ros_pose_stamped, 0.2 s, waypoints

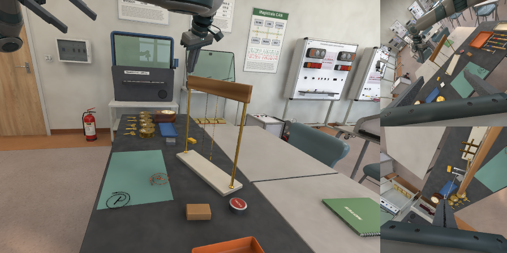R 858 -246 397, 41 41 -81, -90 35 -28, 3. L 522 -7 528, 45 -67 -59, -88 -21 -44, 128. Camera 124 -671 424, 83 46 -33, 50 -86 7
right_pose: {position: {x: 0.8585, y: -0.2458, z: 0.3974}, orientation: {x: -0.570, y: 0.763, z: 0.043, w: 0.302}}
right_gripper: {position: 0.0027}
left_pose: {position: {x: 0.5223, y: -0.0070, z: 0.5283}, orientation: {x: 0.637, y: -0.622, z: 0.445, w: 0.093}}
left_gripper: {position: 0.1280}

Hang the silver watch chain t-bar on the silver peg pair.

right_pose: {position: {x: 0.8751, y: -0.2861, z: 0.3881}, orientation: {x: -0.550, y: 0.779, z: 0.038, w: 0.297}}
right_gripper: {position: 0.0003}
left_pose: {position: {x: 0.5222, y: -0.0071, z: 0.5284}, orientation: {x: 0.637, y: -0.622, z: 0.445, w: 0.093}}
